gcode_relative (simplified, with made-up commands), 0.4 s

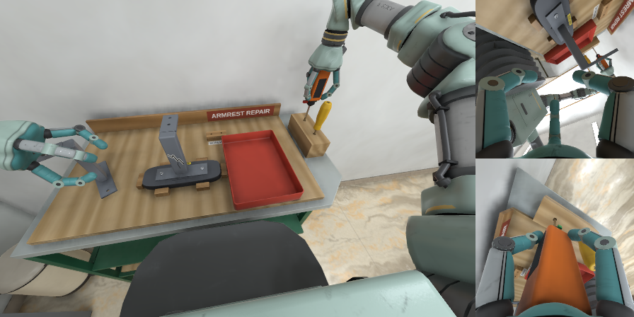R 614 -353 1033, 1 0 -100, -100 -4 -1, 42, tips 0 -28 146, 28 16 146, -23 12 146. L 376 251 1053, 1 -85 -53, 100 -3 7, 62, tips 0 39 141, 34 -19 141, -34 -19 141. Base. Head -8 48. Camera 104 -11 1316, 66 -10 -75, -15 -99 0

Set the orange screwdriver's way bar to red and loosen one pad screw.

T1 G91 G1 X-34.8 Y74.7 Z18.1 A0.0 B0.1 C-2.6 S27.1
T2 G91 G1 X-0.1 Y0.3 Z-0.1
